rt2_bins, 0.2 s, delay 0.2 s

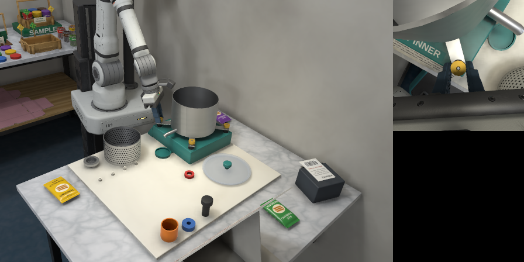R 383 95 107, 18 20 -96, 74 -67 0, 23. Base. Camera 1503 -464 872, -70 46 -55, 50 86 9

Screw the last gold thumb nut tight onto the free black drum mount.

0 128 128 128 127 127 114 212 128 128 128
